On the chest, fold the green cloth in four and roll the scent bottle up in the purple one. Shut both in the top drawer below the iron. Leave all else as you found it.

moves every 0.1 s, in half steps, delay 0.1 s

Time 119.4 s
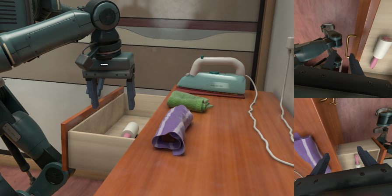C514 R485546422511597521403506522080e413519384 L451568548478596480589511456042e426492623

R560498509500500493500 L563456514517556496500
R560500509501500494500 L575472509511560480500
R559500508501500494500 L579482506505562472500e534500482
R559498508500500493500 L583484504503562469500e526498485
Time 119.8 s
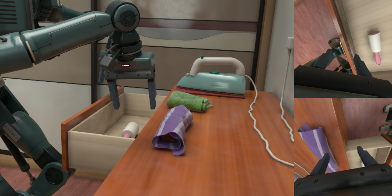C514 R498546424514597521403510521080e421517389 L465560550481598499565512425065e437497616

R559498508500502493500 L586482504502564467500e516496491
R560498509500502493500 L584482502502564467500
R557498509500500493500 L582482499501562470500
R555500508 L579482499501558470500
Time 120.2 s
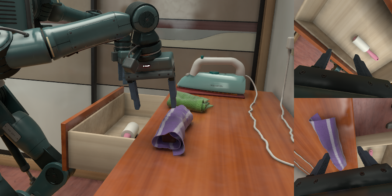C514 R510546425519596521403514522080e428513396 L483556550505600503525501403065e441496614

R543500506499500496500 L563486500502548474500
R531498506499500496500 L543490502500534483500
R516500501 L522494500502518492500
R507500500
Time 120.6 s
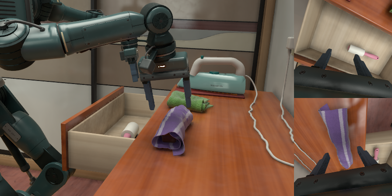C514 R519546427521595521404517522080e434510402 L494554550520598499495500400065e442496614

L502500499
hold
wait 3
L497502499
hold
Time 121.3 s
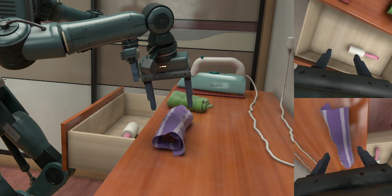C514 R519546427522595521404517522080e435509403 L495553550521598499494501400065e442496613

hold
R504506499502500503500
R509514499502500510500
R513526501504500517500
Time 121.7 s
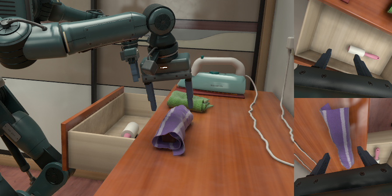C514 R520547426520595522404515522080e435509403 L495554550521598499494501400065e442496614

R514536500505500521500
R513546501503500518500
R509550503501500512460
R503546505500502507460
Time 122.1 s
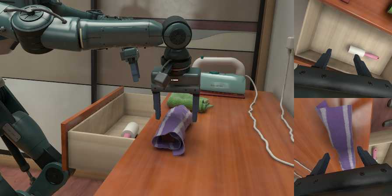C514 R522555427507597525402502522080e442502415 L495554550521598499494501400065e442496614

R501536504499502503460
R502520503500500500460
R501510502499500498460
R504502502499500498460
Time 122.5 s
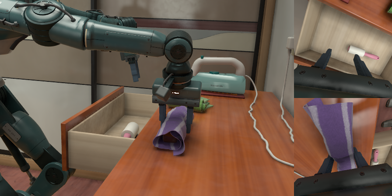C514 R522561428505597526402500522048e446499424 L495554550521598499494501400065e442496613

R500504500500500500490
R500502500500500500490 L500500500
R500502500500500500490
R500502500500500500490
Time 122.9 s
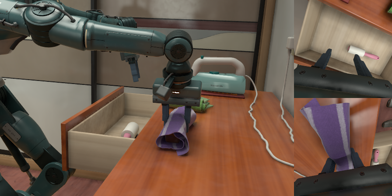C514 R523561428506597525402500522039e445499424 L495554550521598499494501400065e442496613

R500500500
R500492500
R498482501
R495464503
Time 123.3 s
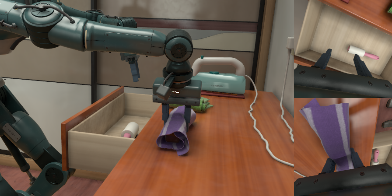C514 R523560428506597525402500522039e445500423 L495554550521598499494501400065e442496614

R490450507
R484440516
R478440525
R474440533
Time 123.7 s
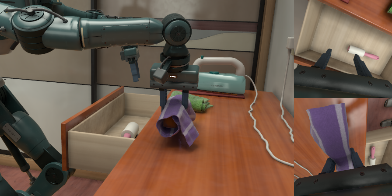C514 R520550431506597525402500522039e442502415 L495554550521598499494501400065e442496614

R472446537e490512482
R478456532
R486470522
R492484510
